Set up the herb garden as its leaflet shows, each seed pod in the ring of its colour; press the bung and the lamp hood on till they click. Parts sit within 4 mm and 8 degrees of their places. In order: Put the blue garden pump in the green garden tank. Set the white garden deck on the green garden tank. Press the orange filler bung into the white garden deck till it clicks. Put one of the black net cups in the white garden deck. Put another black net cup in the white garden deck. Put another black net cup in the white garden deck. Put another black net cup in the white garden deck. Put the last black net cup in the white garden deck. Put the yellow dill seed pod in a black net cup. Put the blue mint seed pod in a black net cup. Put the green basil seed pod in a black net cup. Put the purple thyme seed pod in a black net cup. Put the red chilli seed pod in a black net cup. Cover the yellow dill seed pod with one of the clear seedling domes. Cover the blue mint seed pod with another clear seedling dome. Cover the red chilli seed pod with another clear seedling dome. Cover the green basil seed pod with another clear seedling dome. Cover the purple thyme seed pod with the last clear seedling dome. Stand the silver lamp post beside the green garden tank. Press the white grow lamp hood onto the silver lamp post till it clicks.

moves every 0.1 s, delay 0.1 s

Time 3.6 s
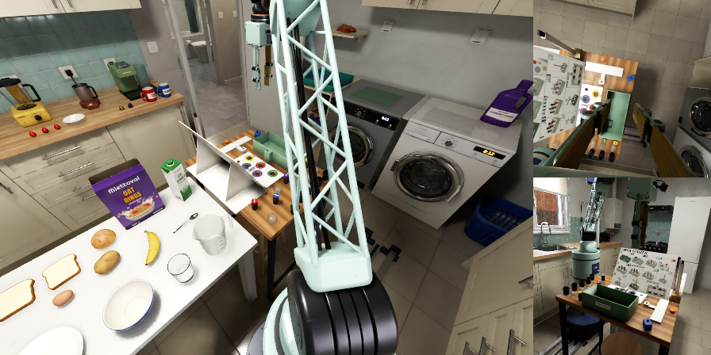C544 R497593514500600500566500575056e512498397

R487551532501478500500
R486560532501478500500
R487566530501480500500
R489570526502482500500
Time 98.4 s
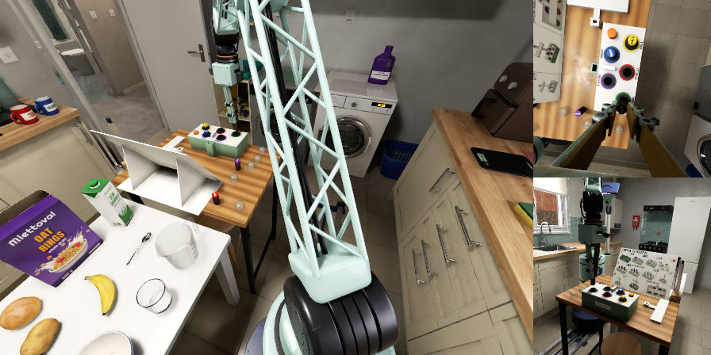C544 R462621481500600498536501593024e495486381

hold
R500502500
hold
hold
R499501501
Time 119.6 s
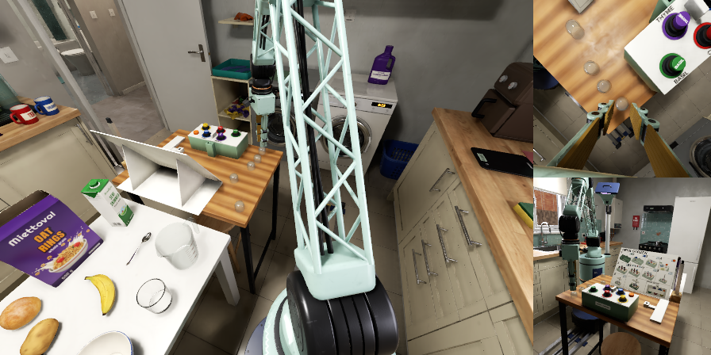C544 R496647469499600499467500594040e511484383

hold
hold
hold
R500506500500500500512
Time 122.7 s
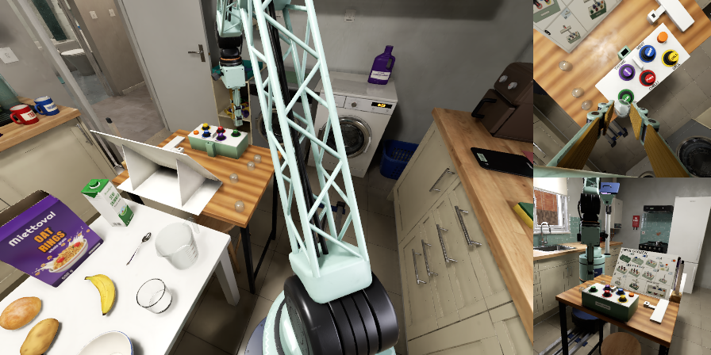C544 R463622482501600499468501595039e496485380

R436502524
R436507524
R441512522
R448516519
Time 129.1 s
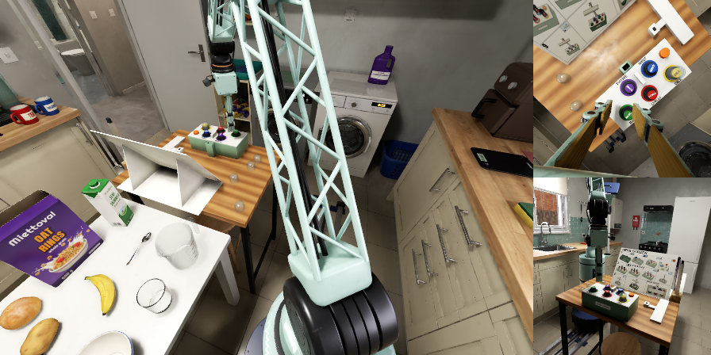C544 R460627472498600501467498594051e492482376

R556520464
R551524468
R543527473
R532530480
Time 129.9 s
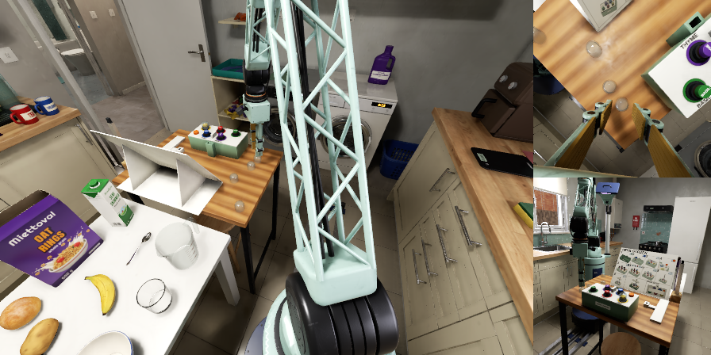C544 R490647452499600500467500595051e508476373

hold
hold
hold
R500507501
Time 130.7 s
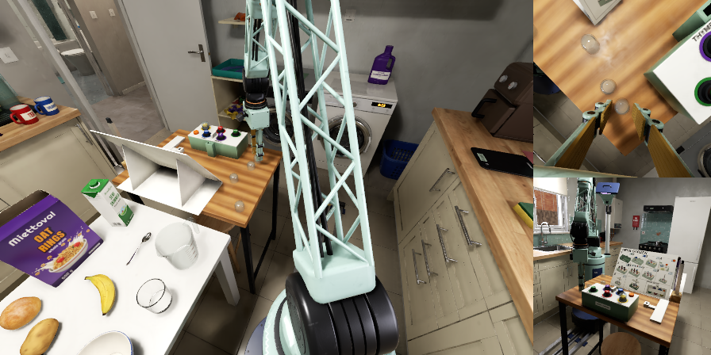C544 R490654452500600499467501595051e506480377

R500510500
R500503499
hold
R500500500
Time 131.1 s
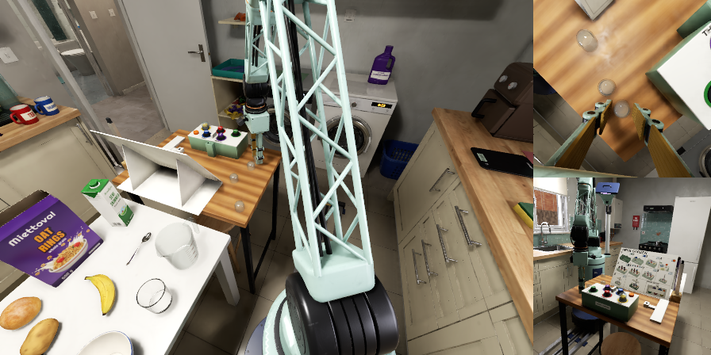C544 R490658452500600499467501595051e506482380

hold
R500500500500500500484
hold
hold
hold
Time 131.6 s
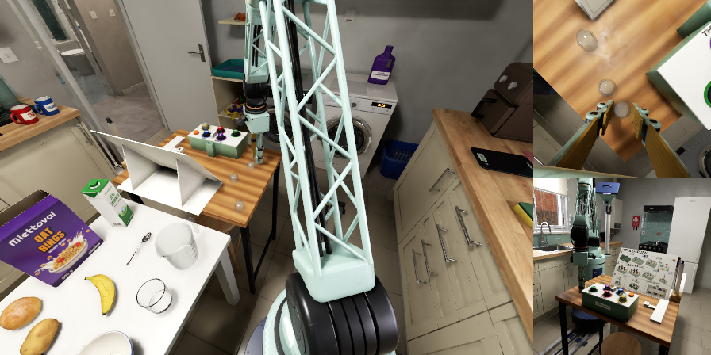C544 R490658452500600499467500595039e506482380

R500499500
R500491500
R500481500
R498465501500501500500
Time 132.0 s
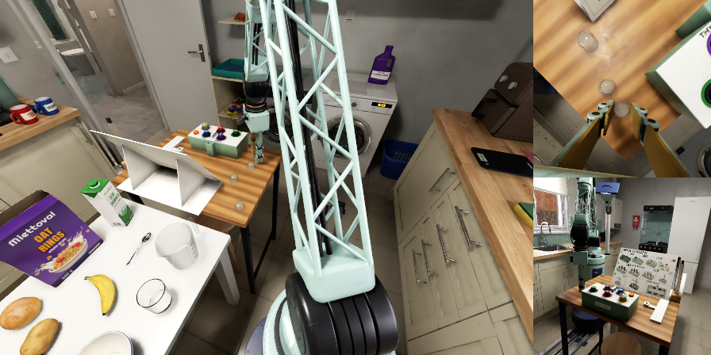C544 R490656452500600500467500595038e506481379

R494454503500503500500
R479448509499508500500
R463451517499514500500
R448463523499519499500
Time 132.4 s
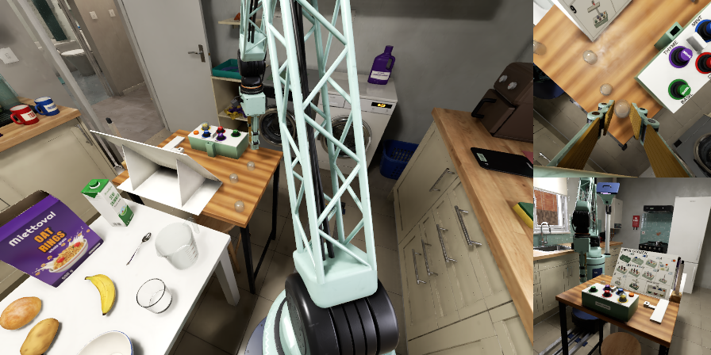C544 R484636455499600501476499597038e506474369

R441474526499522499500
R436484528500524500500
R435490529500524501500
R434496529501524502500
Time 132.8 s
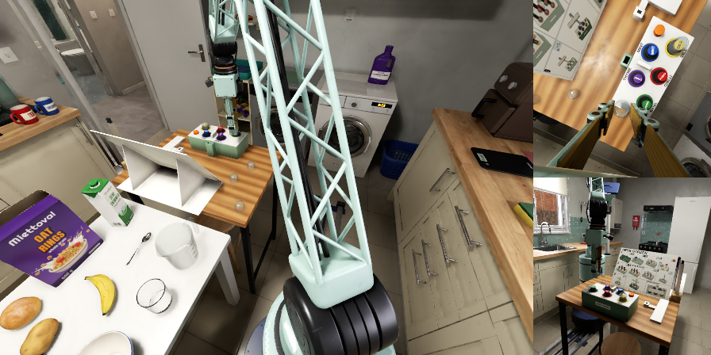C544 R460625466502600499509501600038e494478371

R435502528502524502500
R441507525502522502500
R449511522502519502500
R463517516502513502500
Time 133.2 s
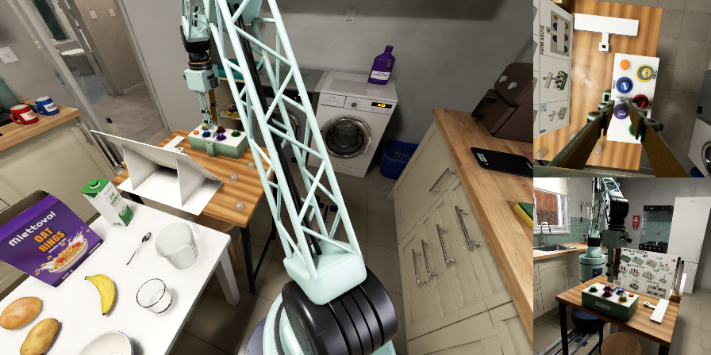C544 R434625477502600498542501591038e480490380

R475520511502509502500
R487518505
R496513502
R500507500
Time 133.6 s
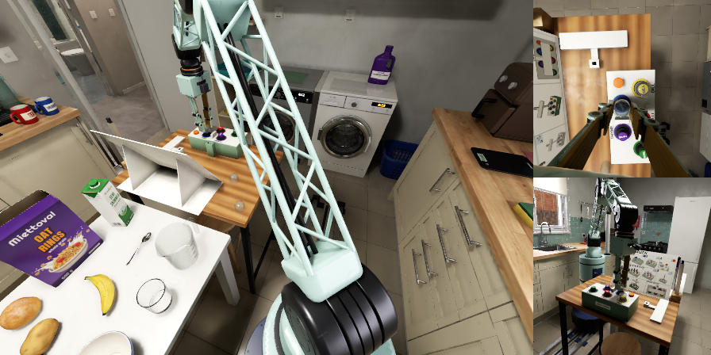C544 R425632481501600499552500586038e473499385

R500503500
hold
hold
R500501500
R499501500
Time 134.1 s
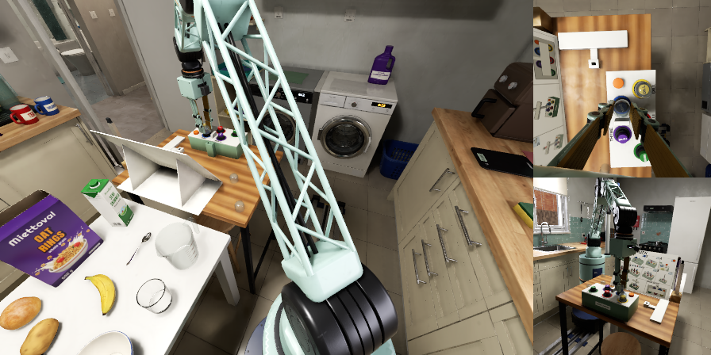C544 R425634481500600500551500586038e473499385

R499503500
R500504500
R500506500
R500505500
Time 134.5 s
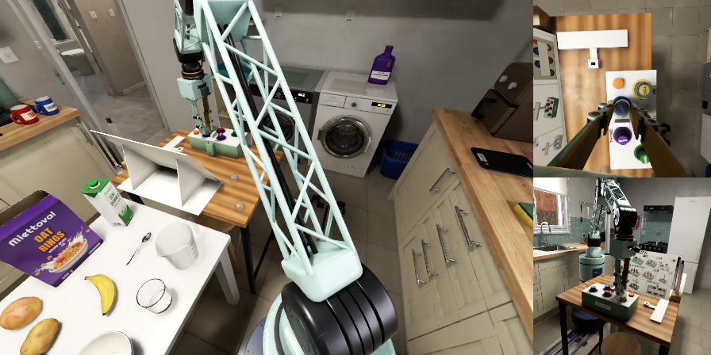C544 R425635481500600500551500586038e472500386

R500505500
R500504500
hold
hold
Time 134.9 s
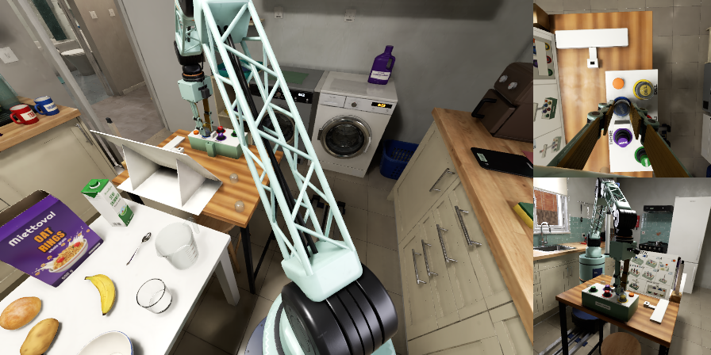C544 R425637481500600500551500586038e472500386

R500501500500500500512
hold
hold
hold
R500495500
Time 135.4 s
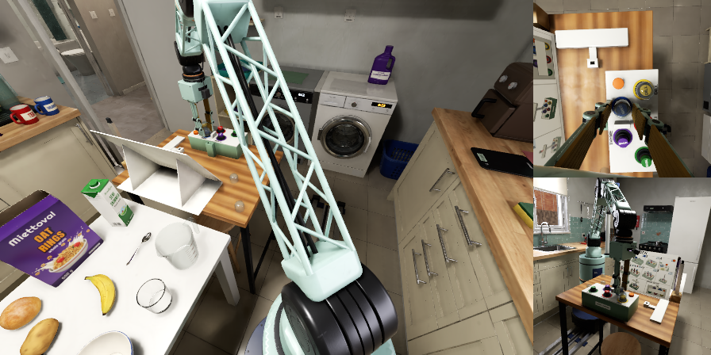C544 R425637481500600500551500586051e472500386

R500487500
R503479498
R509476493
R522480484
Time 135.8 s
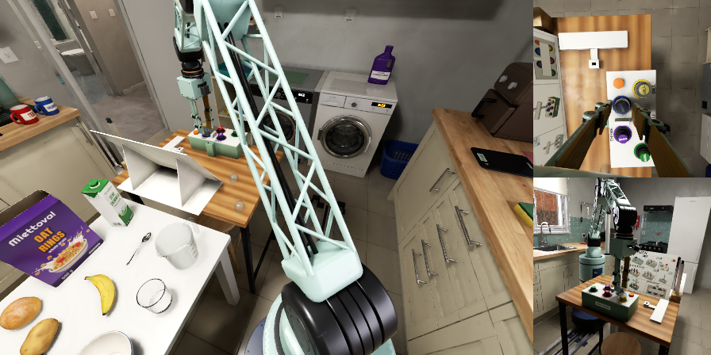C544 R425632481500600500551500586051e473498385

R537487474
R549495465
R553501461
R555505460
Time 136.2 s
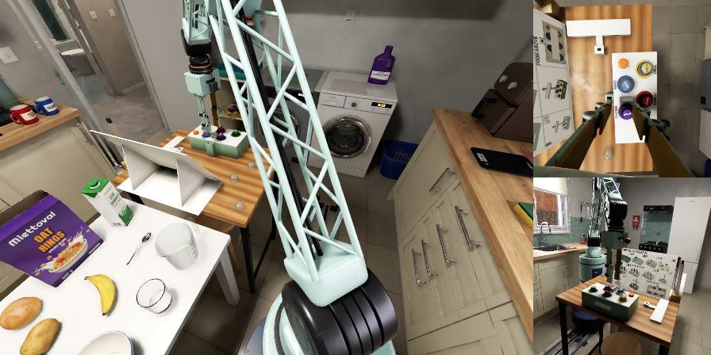C544 R439626471499600501551499586051e483485375

R556509460
R555513461
R553518462
R548522465
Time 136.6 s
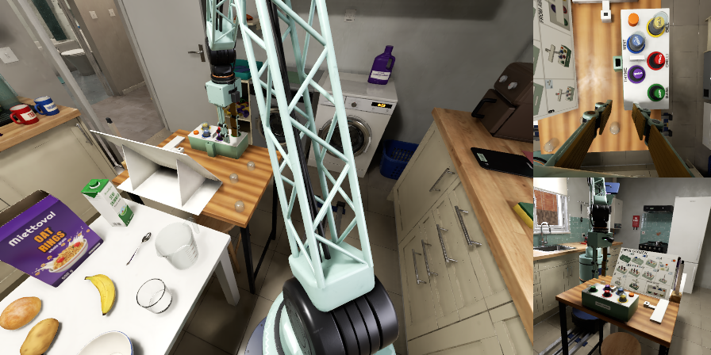C544 R463630453498600502552499586051e496473365

R542525470
R530527478
R518528487
R508524494
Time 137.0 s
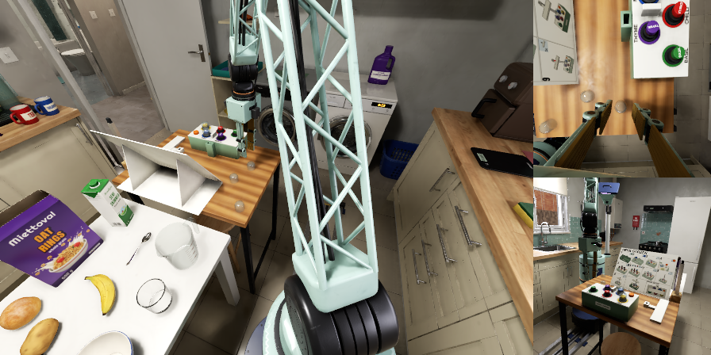C544 R480641440498600501551500586051e503469362

R503517498
R501509499
R500504500
hold
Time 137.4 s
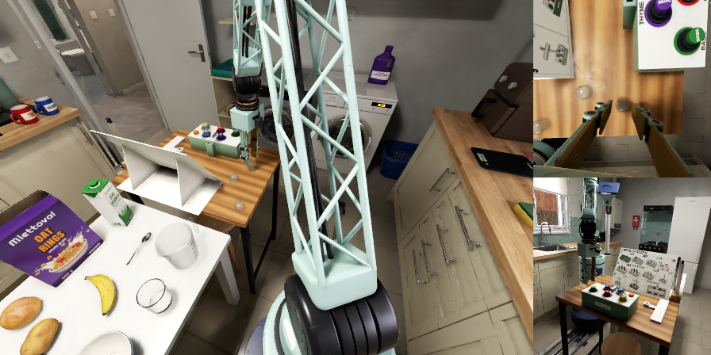C544 R483648439500600500551500586051e503472367

hold
hold
R500506500
R500513500
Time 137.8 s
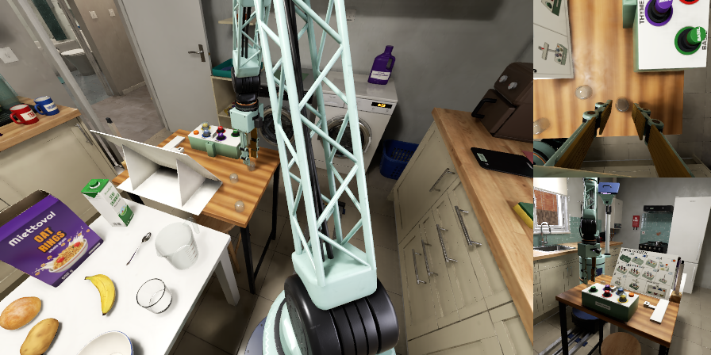C544 R483649439500600500551500586051e503472367

R500519501
R500520500
R500516500
R500510500
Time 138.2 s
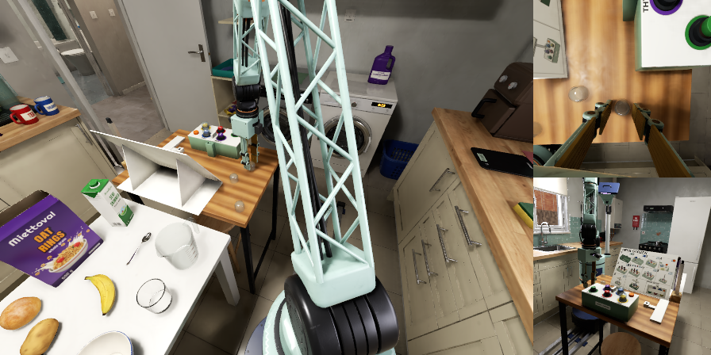C544 R483657439500600499551500586051e501476371

hold
hold
hold
hold
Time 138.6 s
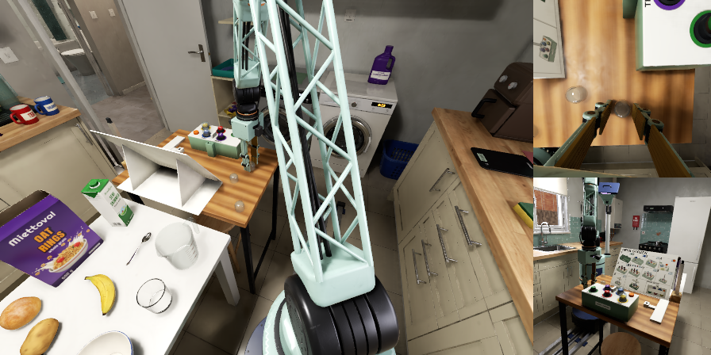C544 R483658439500600500551500586051e501477373

R500500500500500500484
hold
hold
hold
R500499500
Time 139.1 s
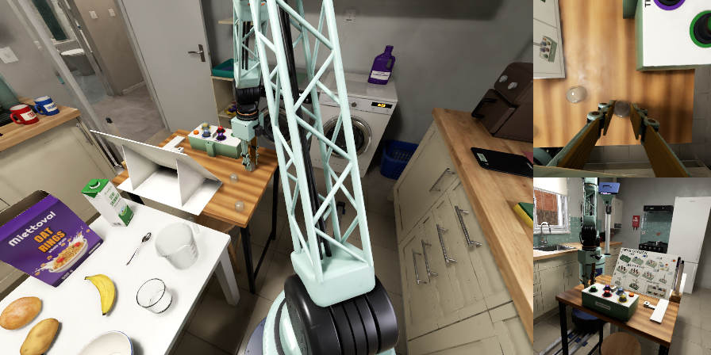C544 R483658439500600500551500586039e501477373

R500493500
R500483501
R497470504500499500500
R493459509500496500500
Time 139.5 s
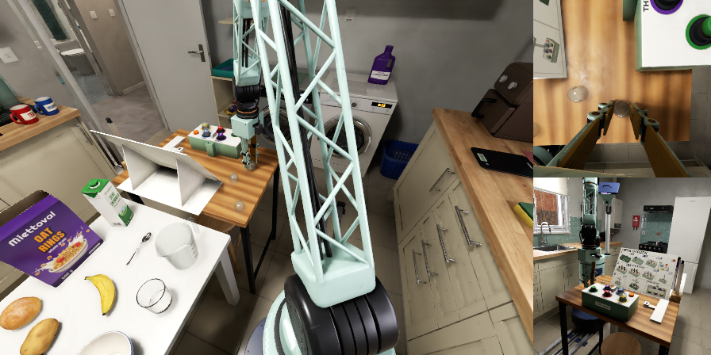C544 R483655439500600500551500586038e502475371

R484455519499490500500
R475456531499485500500
R467464541499481500500
R462472545499478500500
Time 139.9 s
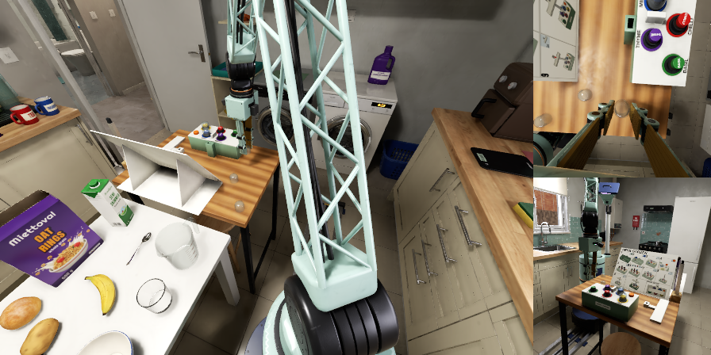C544 R476636447500600500540500592038e501471364

R459481549500476500500
R458487550501476501500
R458494550502476502500
R460499549502476502500
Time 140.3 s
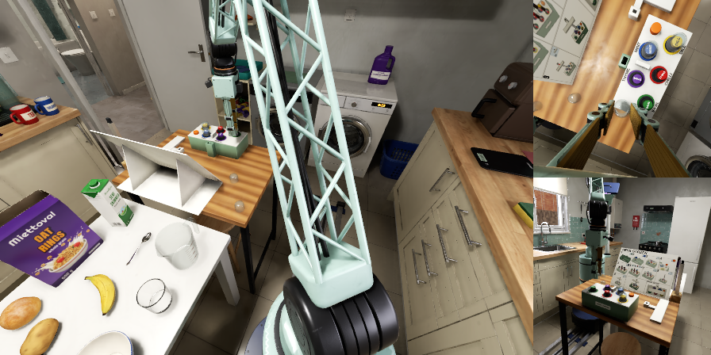C544 R460626467501600497507502600038e493480374

R463505545503478502500
R468509537503482502500
R478515527503487502500
R486518517502491501500
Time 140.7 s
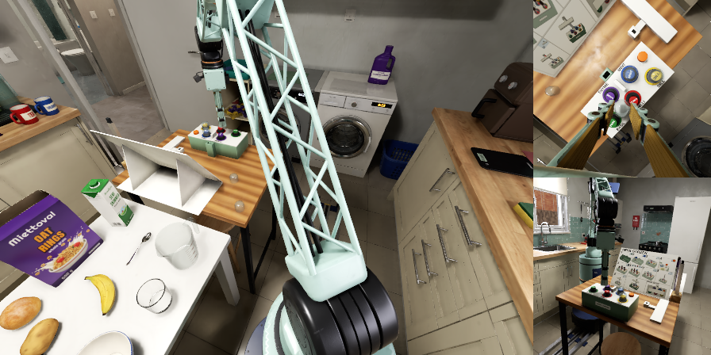C544 R445627485501600498475502597038e484495386

R493517508
R497512502
hold
R500502500501500501500
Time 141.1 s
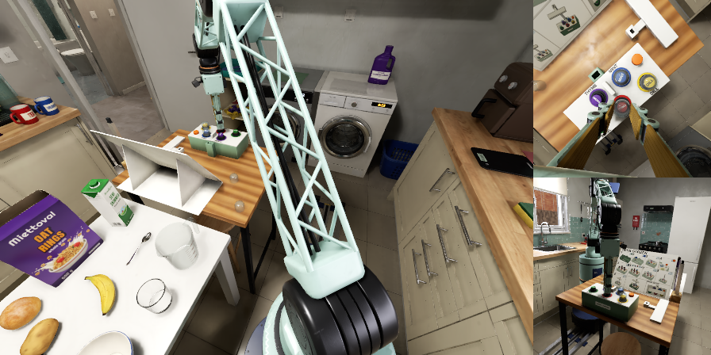C544 R441633490501600499468501595038e481501391

R500500500
R500500500
hold
R500501500
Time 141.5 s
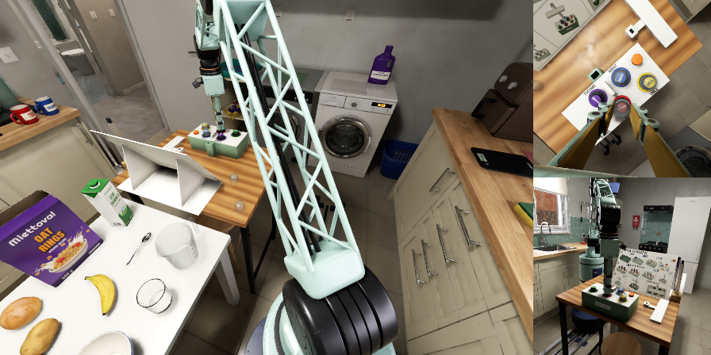C544 R441634490500600500468500595038e482500390

hold
R499503500
R499505500
R500506500
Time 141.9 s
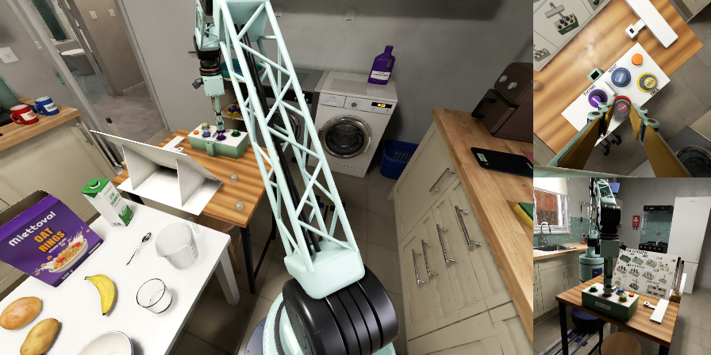C544 R441634490500600500468500595038e482500390

R500505500
R500504500
hold
hold
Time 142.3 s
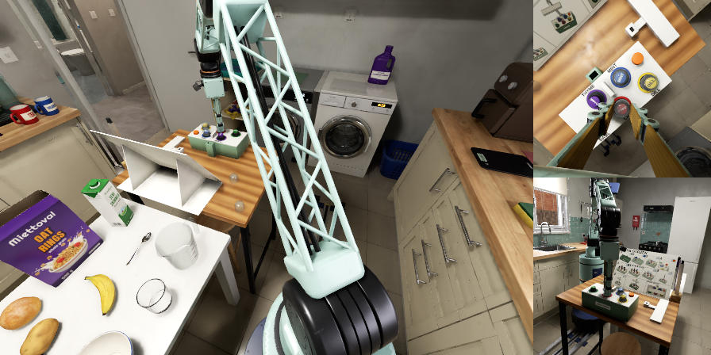C544 R441637490500600500468500595038e481501391

hold
R500501499500500500512
hold
R500500500
hold
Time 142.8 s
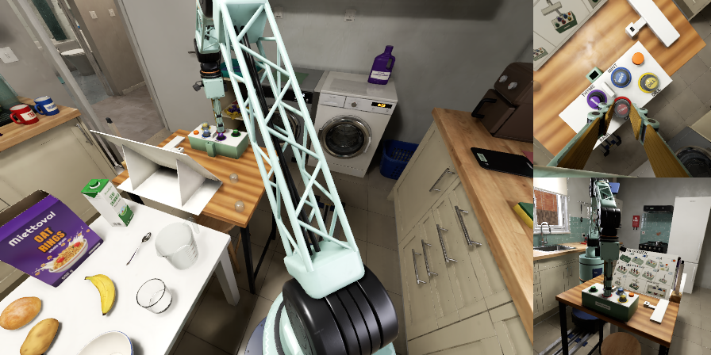C544 R441637490500600500468500595039e481501391

hold
hold
R500496500
R500489500
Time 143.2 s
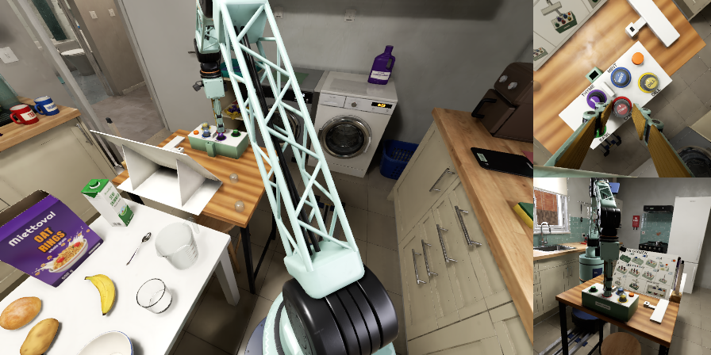C544 R441636490500600500468500595051e481501391

R501479497
R503470493
R507470480
R513478462
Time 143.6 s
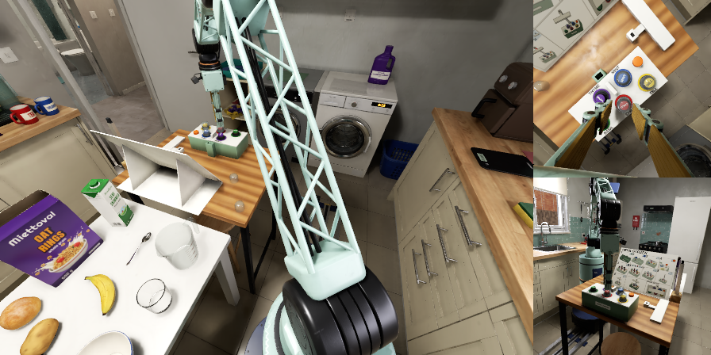C544 R442627488499600500468499595051e483497388

R517487448
R519495441
R520503439
R520508439
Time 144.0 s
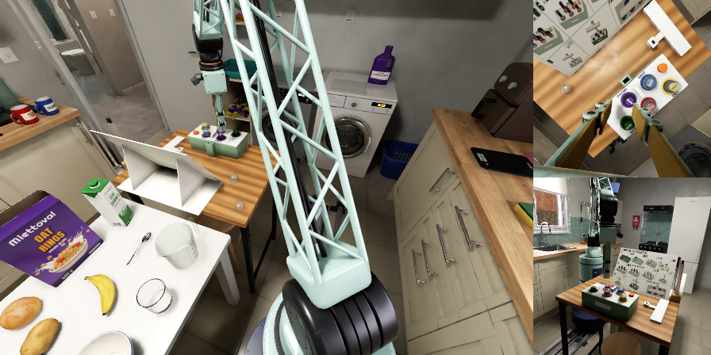C544 R449623465499600502468498595051e488480372

R520511440
R520515441
R520519443
R518523445
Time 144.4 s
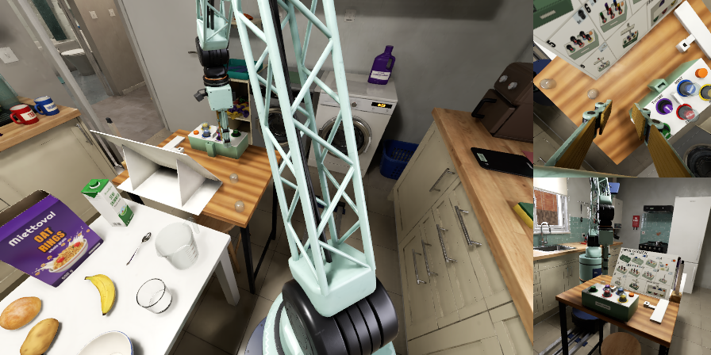C544 R457628440499600502468497595051e493468357

R516526452
R513528460
R509528472
R505527484
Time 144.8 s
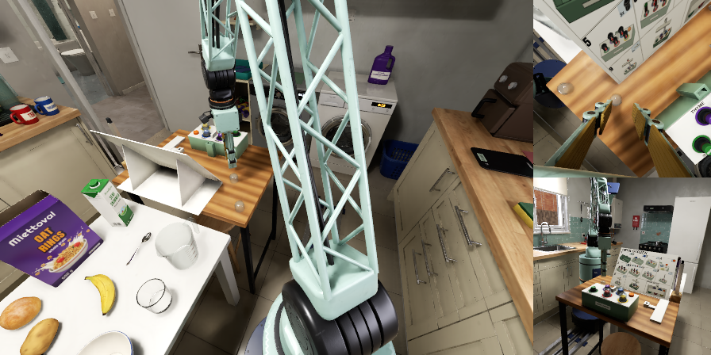C544 R464639420499600502468498595051e495464350

R502522493
R501515498
R500507499
R500503500
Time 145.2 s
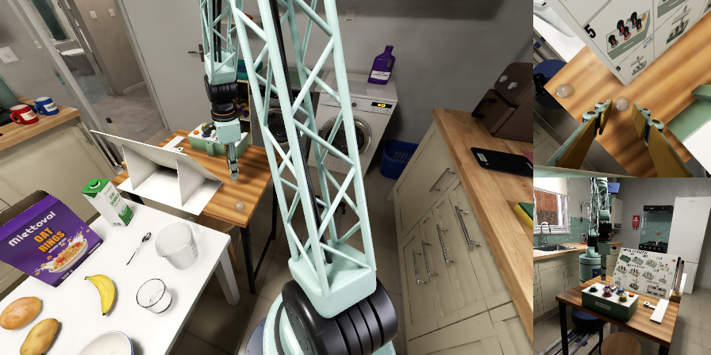C544 R464648417500600500468500595051e493467354

hold
hold
hold
R500506501
R500513501
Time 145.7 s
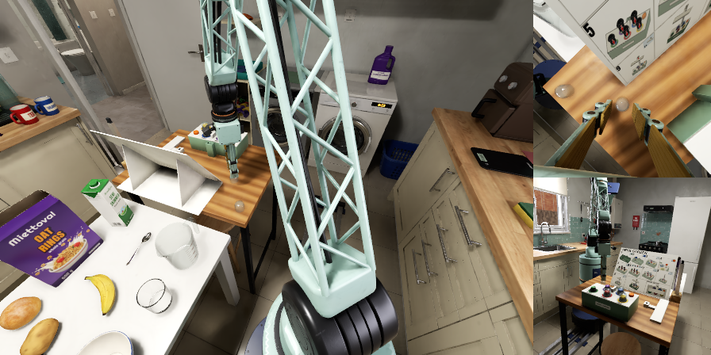C544 R464648417500600500468500595051e492467355

R500520501
R500521500
R500516500
R500510500
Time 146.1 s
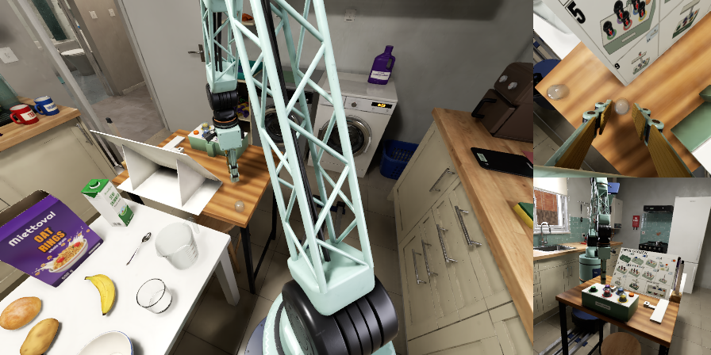C544 R464655418500600499468500595051e490471360

R500504500
hold
hold
hold
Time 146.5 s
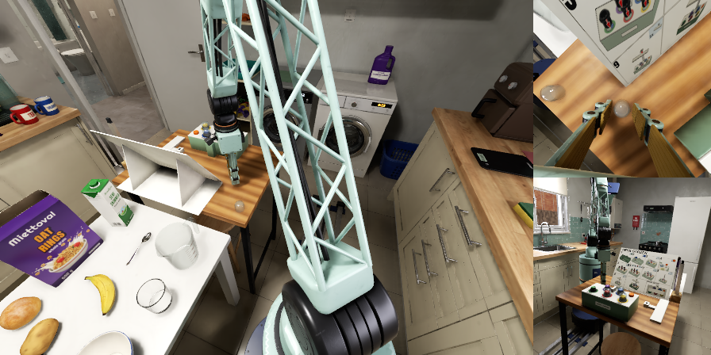C544 R464658418500600500468500595051e489473362

R500500500500500500484
hold
hold
hold
hold
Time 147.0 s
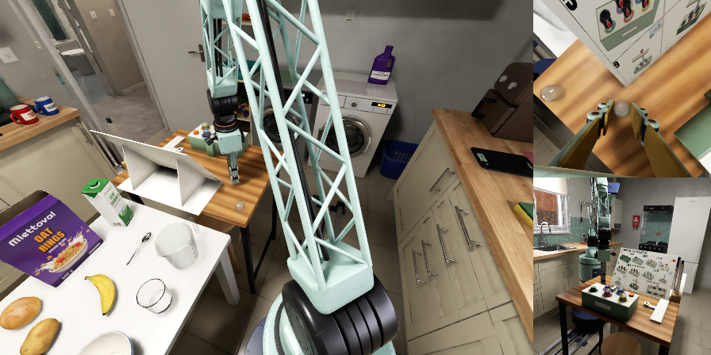C544 R464658418500600500468500595039e489472362

hold
R500496500
R500489500
R500477503
R499466509
R499459519
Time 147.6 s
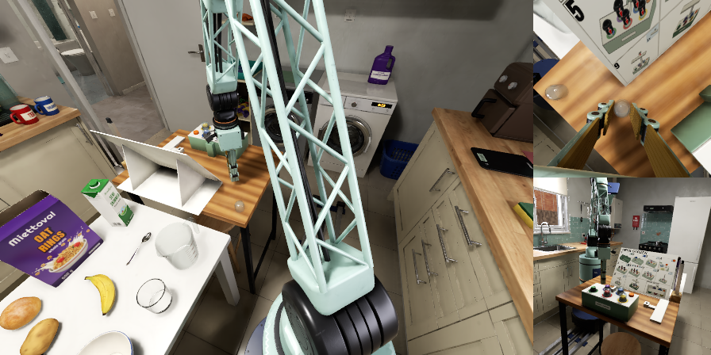C544 R464653418499600500468499595039e491470359

R499456533
R499460546
R498468554
R497477559
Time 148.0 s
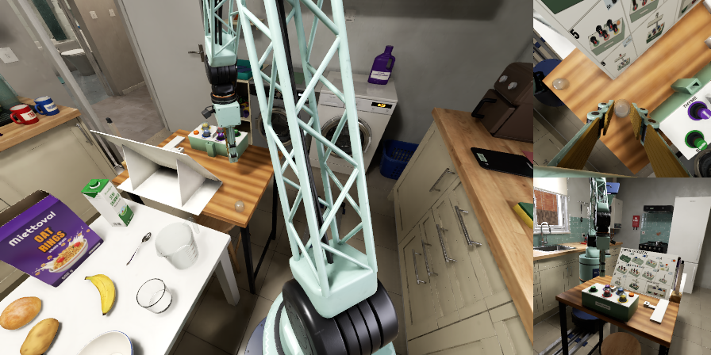C544 R464635431499600500468500595039e495466355

R498483562
R498490564
R498496563
R498501558
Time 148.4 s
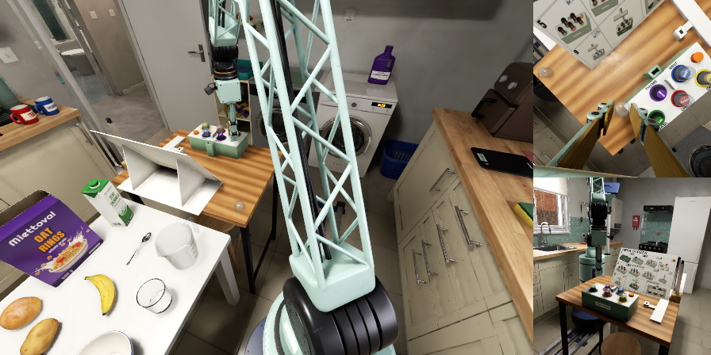C544 R463626456500600498468502595039e495474367

R498506551
R498511540
R499517527
R500517514
